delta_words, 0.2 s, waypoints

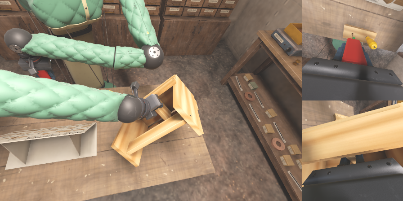R 103 548 300, 58 69 44, 65 -71 26, 16. L -431 624 468, 0 100 1, -98 0 -18, 42. Base. Camera 868, 11 85 51, 99 -13 0

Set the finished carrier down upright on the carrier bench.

R left 10 up 25 near 19 tipnear 14 ccw 8 tipright 6 close 15 L down 9 tipaway 0 close 10
